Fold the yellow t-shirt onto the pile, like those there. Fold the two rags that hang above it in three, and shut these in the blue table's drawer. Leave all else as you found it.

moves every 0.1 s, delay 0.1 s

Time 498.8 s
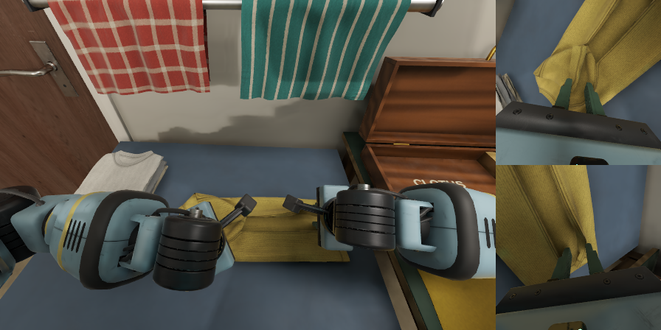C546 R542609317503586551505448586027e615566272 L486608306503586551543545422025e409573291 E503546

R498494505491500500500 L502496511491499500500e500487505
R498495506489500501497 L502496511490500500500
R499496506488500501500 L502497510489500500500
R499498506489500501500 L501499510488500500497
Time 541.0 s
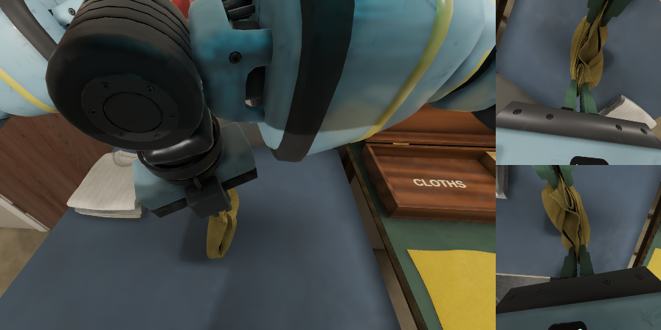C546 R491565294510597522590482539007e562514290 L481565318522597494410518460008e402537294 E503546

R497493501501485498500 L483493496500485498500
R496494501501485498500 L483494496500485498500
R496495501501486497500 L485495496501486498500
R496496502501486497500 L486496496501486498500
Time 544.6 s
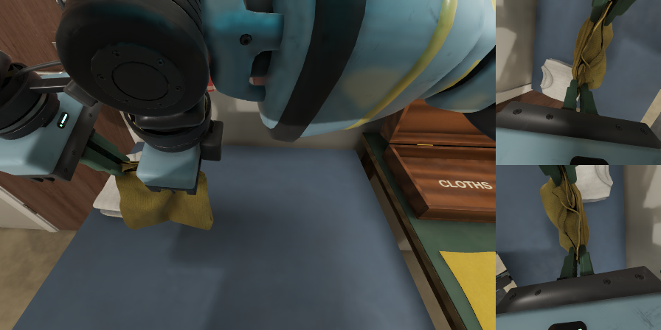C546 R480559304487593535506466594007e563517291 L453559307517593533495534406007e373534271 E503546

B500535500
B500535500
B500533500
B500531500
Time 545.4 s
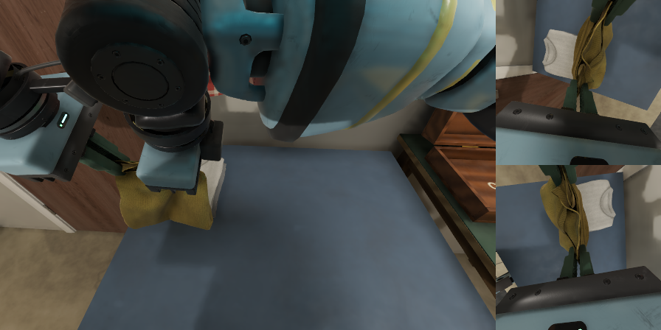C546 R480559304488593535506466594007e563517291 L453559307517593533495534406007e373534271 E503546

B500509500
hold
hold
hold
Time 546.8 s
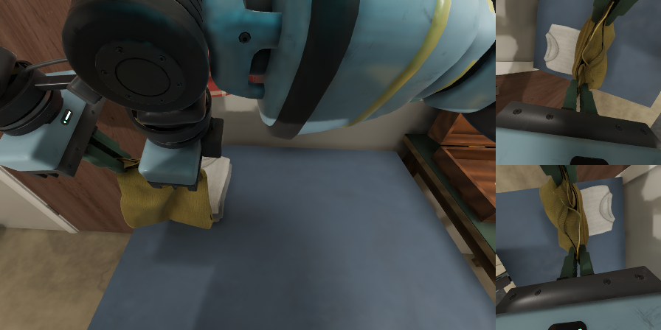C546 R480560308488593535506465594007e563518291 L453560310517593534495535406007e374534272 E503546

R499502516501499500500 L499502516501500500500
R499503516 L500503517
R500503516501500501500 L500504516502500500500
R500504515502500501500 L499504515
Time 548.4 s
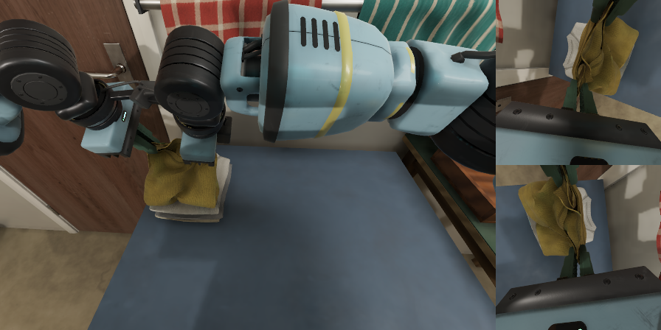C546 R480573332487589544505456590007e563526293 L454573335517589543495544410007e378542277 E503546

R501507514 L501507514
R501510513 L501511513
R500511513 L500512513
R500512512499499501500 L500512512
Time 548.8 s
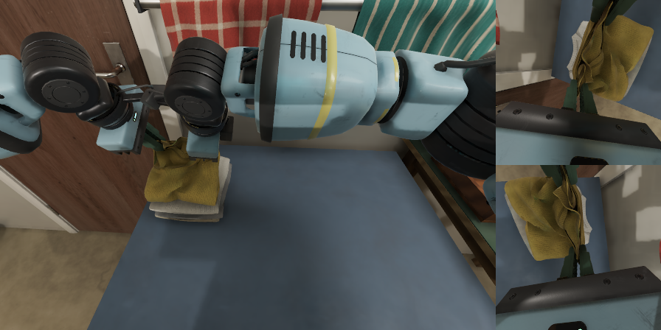C546 R481577339488588545505455589007e562529294 L454577341517588543495545411007e379544279 E503546

R501513511 L501512511
R501513511 L500513511499500500500
R500513510500500500500 L500514510
R500513509499500500500 L501514509499499500500
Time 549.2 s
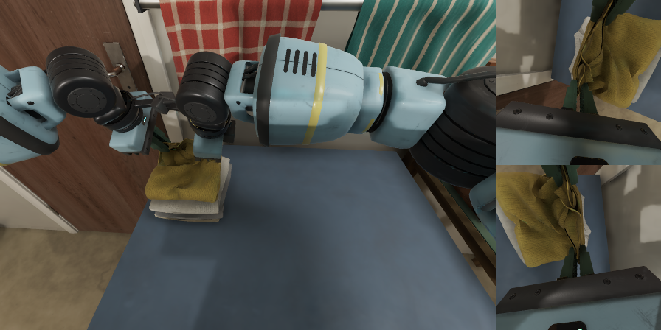C546 R481583343487589544505456590007e561533295 L454583346517589542494544410007e381547280 E503546

R500514508498500500500 L501514508498499500500
R501515507497500500500 L500515507497500500500
R500515506497500500500 L500515506497500500500
R500515505497500500500 L500515505497500500500
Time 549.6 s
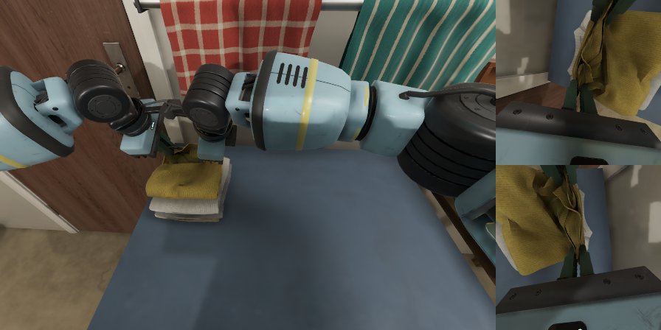C546 R481589347487591540505460592007e559538295 L455589349517591539495540409007e384550282 E503546

R500514505497500500500 L500515504497500500500
R500513504497500500500 L500513504497500500500
R500510502 L500510503498500500500
R500507501499500500500 L500507501
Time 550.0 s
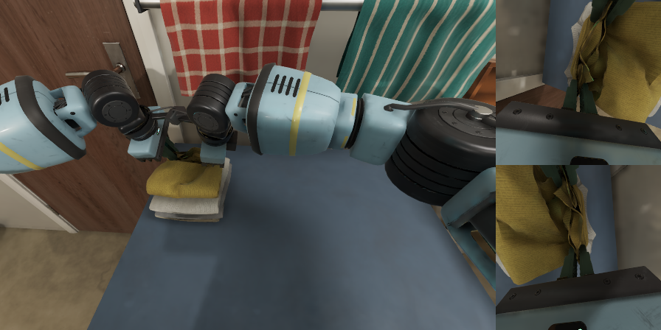C546 R481595348487592537505464593007e558541295 L455595351517592535494536407007e385552283 E503546

L500504500499499500500
R500503500 Le501497501
hold
hold
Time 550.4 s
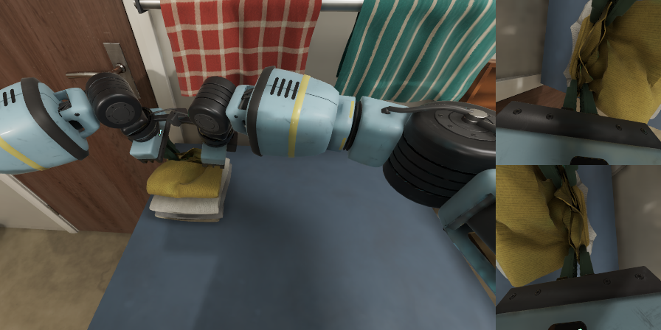C546 R481596349487592537505464593007e558542295 L455596351517592534495536407007e386551284 E503546

hold
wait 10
R500502500 L499501501500500500507
R500501501499500500508 L499501502500500501510
R500500502 L500500503499500501506
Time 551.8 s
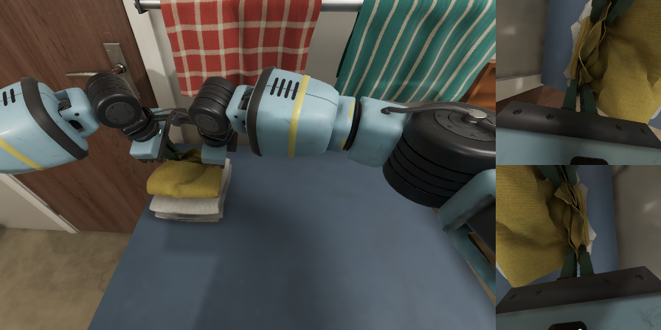C546 R481595349487592536506464593012e558542295 L455596352517592535495536407017e386551284 E503546

R500499503499500500513 L501499504499500500507
R500498504 L500498504
R500497504500500500510 L500498504500500500511
R500497505 L500497504
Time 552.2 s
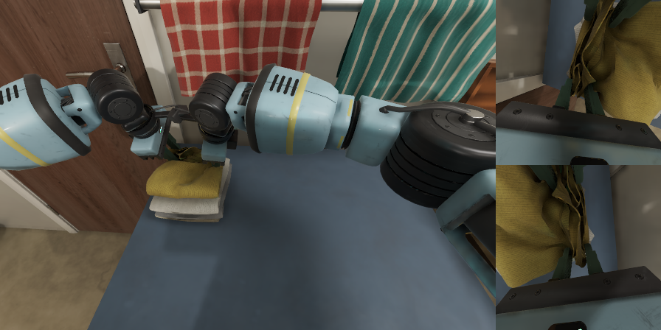C546 R481595351487593536506465593035e557542295 L455595353517593534495535407034e387551285 E503546

R500498505500500500509 L501498504500500500510
R501498504 L501498505
R501497504500500500505 L500498504500500500505
L500497503
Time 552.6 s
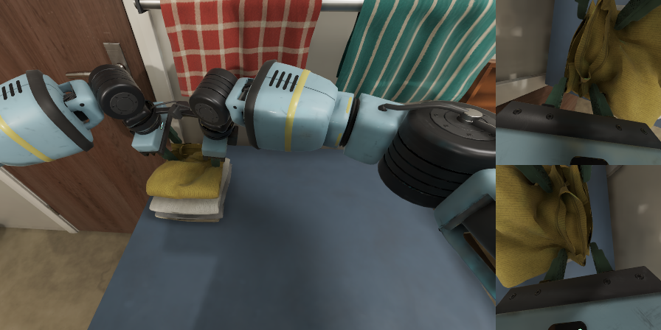C546 R482593353487593535506465593049e556541295 L455594355517593534495535406049e388550285 E503546

R500499502 L500498502
hold
L500500501
hold
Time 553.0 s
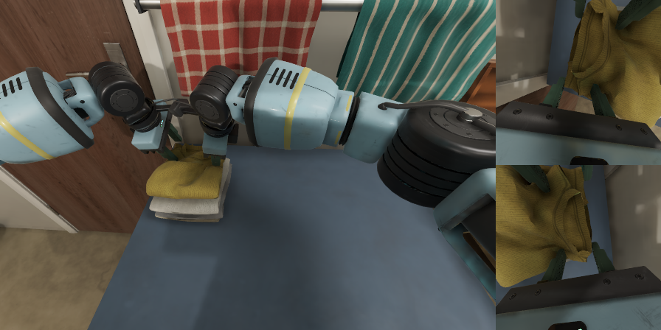C546 R482593353487593536506465593049e556541295 L455593356517593534495535406049e388550286 E503546

hold
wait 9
R500495499 L500496499
R500489497 L499490497
R501484494501500500500e505486500 L498484494501500499500
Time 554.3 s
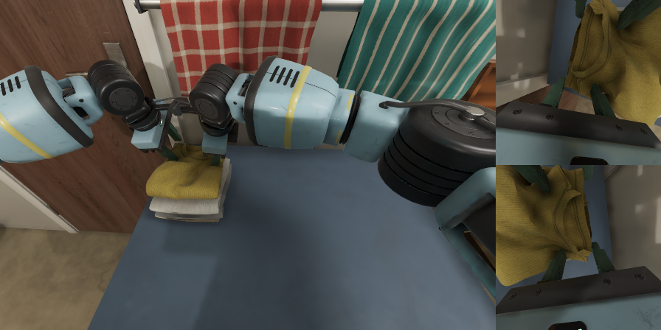C546 R482591352487593535506465593049e556540295 L455591355517593534495535406049e388549285 E503546

R502481492e506484500 L498481491
R503482489e508489500 L497482488
R504486486 L495486486
R506489483 L493489484
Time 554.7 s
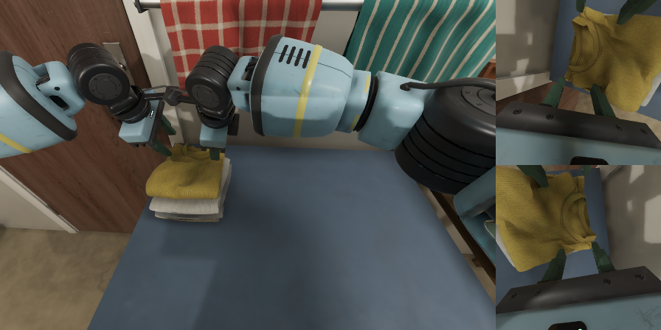C546 R483582347487592537506464593049e560534295 L453583349517592535495536407049e384546283 E503546

R509490482 L492490482
R512492479 L490492479e486494487
R514494477 L488493478e482494483
R516495476 L487495476
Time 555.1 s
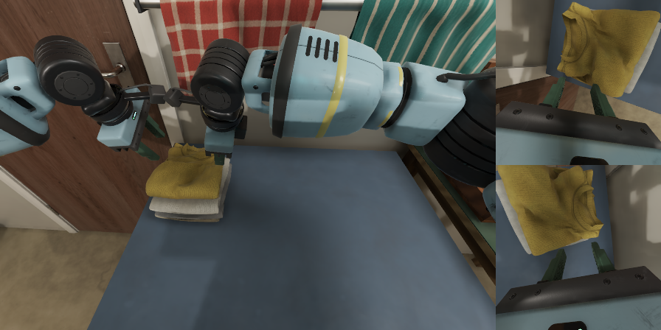C546 R488579338486592537506464593049e568532294 L449580341517592535495536407049e378544277 E503546

R517496475 L486497475
R517497475 L486497476
R517499477 L487498478
R513499482 L489499483
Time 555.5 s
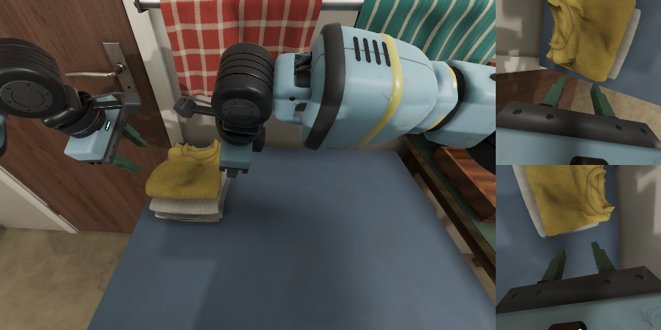C546 R495578328486592537506463593049e578531293 L443578331517592535495536407049e371544269 E503546

R509499487 L492500488
R505500494 L496500494
hold
R500501500
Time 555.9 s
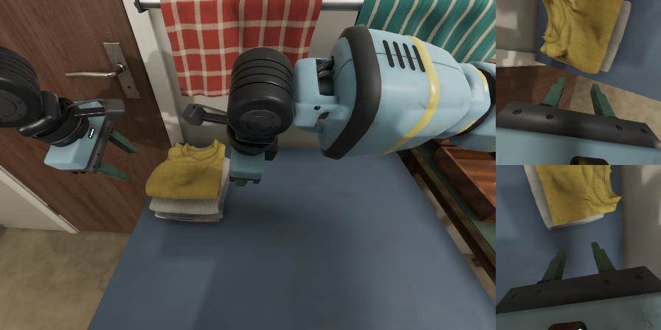C546 R498578324487592537506464593049e581530292 L440578327517592535495536407049e368544266 E503546

hold
R499500500
R495500503 L503500502
R490500506e488497503 L507501505
R484501509e482497503 L511502508
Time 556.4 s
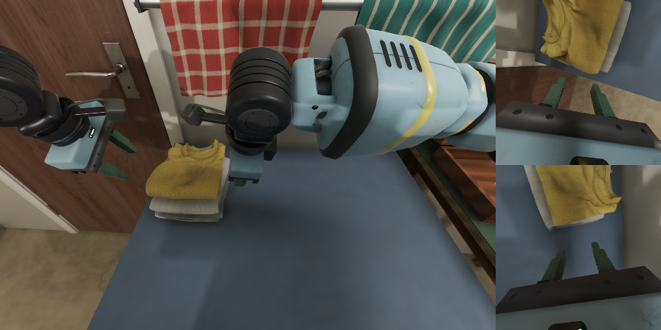C546 R496578325487592536505464593049e579530293 L441578328517592535495536407049e370544267 E503546

R479502512 L514502510
R476504513 L515503512
R476505514 L516504513
R478507514 L515506512
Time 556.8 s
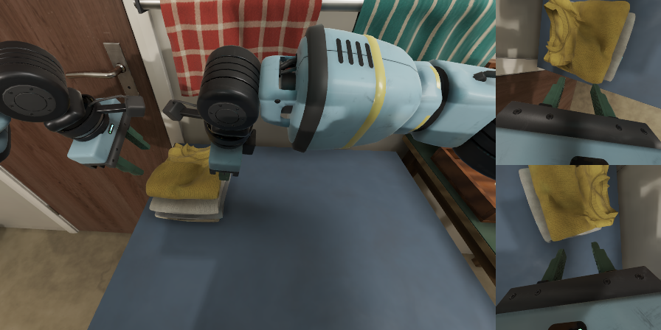C546 R487579330487592536505464593049e568531294 L448579333517592534495536407049e375545274 E503546

R481509512 L513507511
R484510511501500499500 L510508510
R488510510 L508509509
R492511509500500500500 L505510508
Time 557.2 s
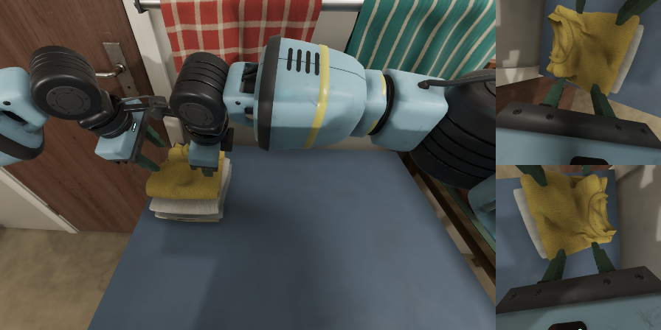C546 R479584336488592537505464593049e559534295 L453583338517592534495536407049e379547278 E503546

R495512508 L503512507
R498514506 L501514506e501502501
R500516504 L500515505
R501514503e501503500 L500513503
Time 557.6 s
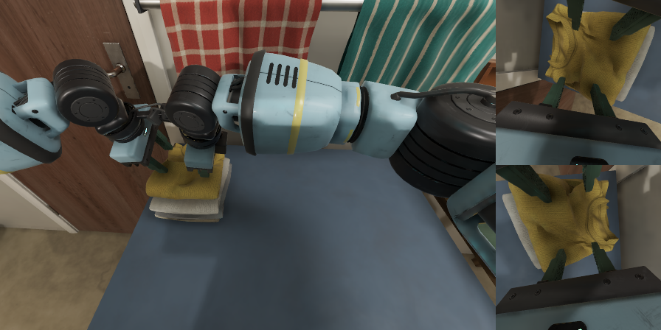C546 R477589339488592536505464593049e557538295 L454588340517592534495536407049e380548279 E503546

R500510502e499500500 L501511502
R500504501e500502500 L500505501
hold
hold
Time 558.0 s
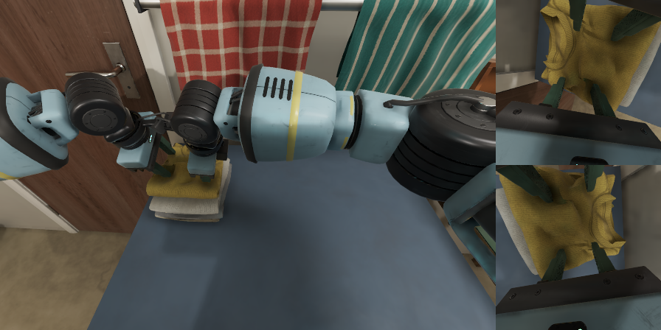C546 R477593339488592536505464593049e557539295 L454592341517592535495536407049e381549279 E503546

hold
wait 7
R500500498 L500501498
R500501495 L500501495
R500500493 L500500492
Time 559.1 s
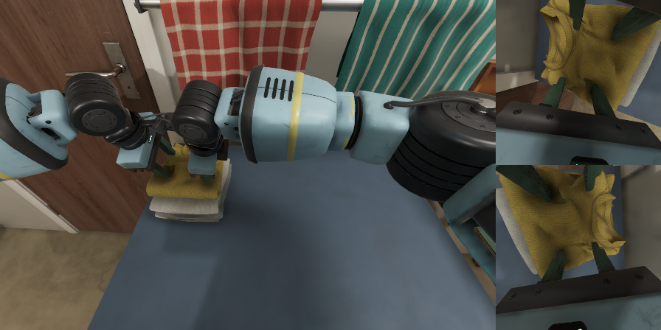C546 R477593339488592536505464593049e557539295 L454592340517592534495536407049e380550279 E503546

R500500491 L499500490
R499500490500500501500 L499500490
R499500490 L500500490
R500499493 L500499492500500501500
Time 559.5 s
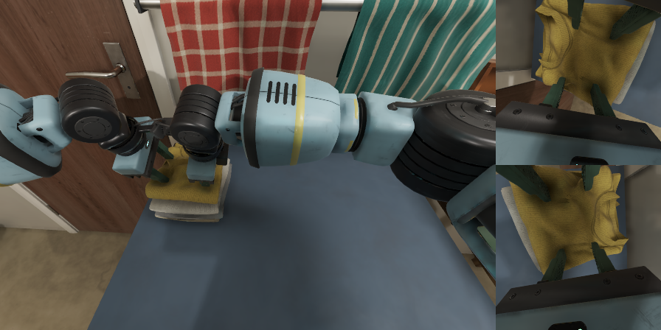C546 R477593334487592537506464593049e559539295 L454592336518592535495536407049e378550277 E503546

R500497495 L499497495
R500495496 L500494497
R500492497 L500492497
R500488498 L500489498
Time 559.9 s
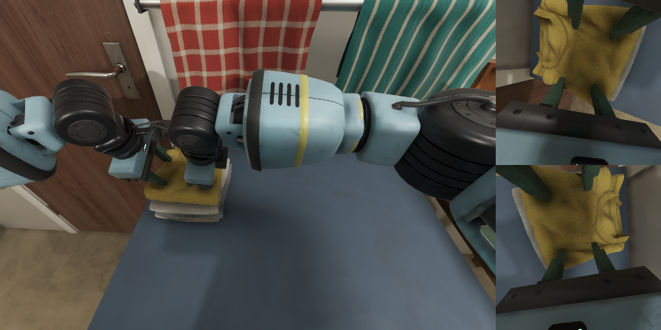C546 R477591333487592537506464593049e559537295 L454590334517592535495536407049e378549277 E503546

R500486498 L500487498
R500487498 L500486498
R500488499 L500487499
R500490500 L500490500
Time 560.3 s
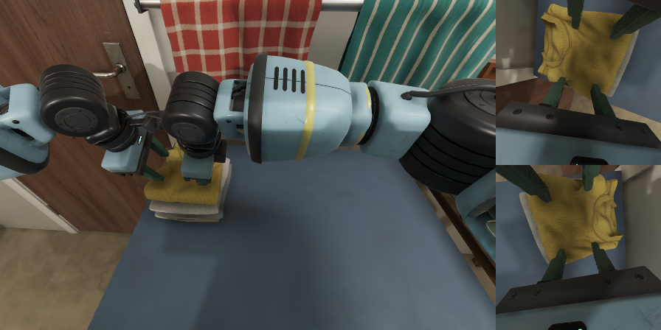C546 R477586332487592536506464593049e560535295 L454585333517592535495536407049e378546277 E503546

R500492500 L500493500
L500496500
hold
hold
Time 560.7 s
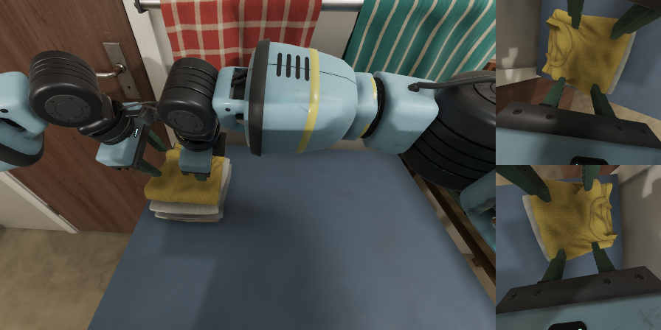C546 R477583332487592536506464593049e560534295 L454582333517592535495536407049e378546277 E503546

B499500500
B491501500
B477504500
R499498497 B461506500
B451507501
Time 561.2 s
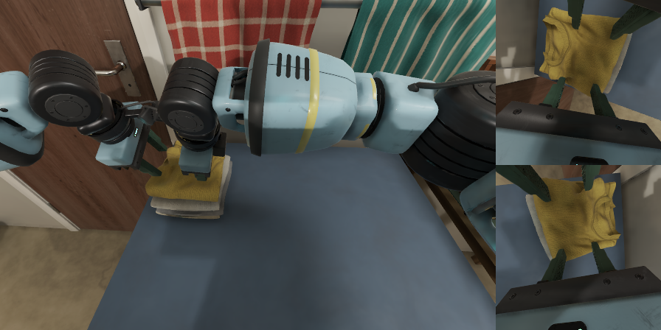C546 R477583331487592536506465593049e559533291 L454582333516593534495535407049e377545273 E503546

B448508501
B452508500
B462506500
B477503500
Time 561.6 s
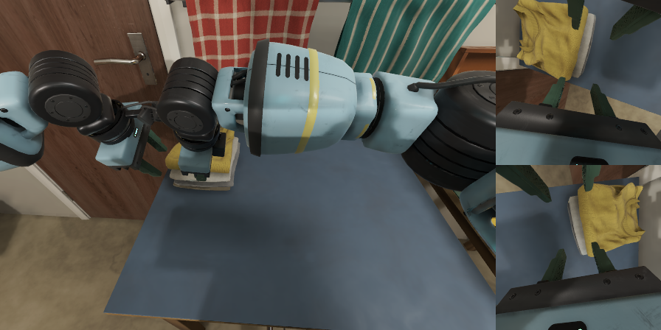C545 R477583332487592537505464593049e560534295 L454582333517592535495536407049e378546278 E503546

B492501500
hold
hold
L500500500
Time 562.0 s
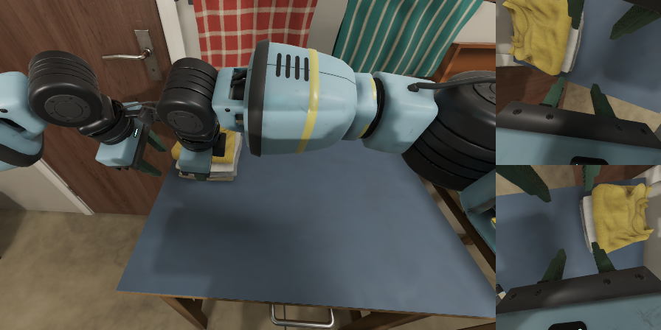C546 R477583332487592536506464593049e559534294 L454582333517592535495536407049e378546277 E503546

hold
hold
hold
R504497502502500500500 L501497502502500500500
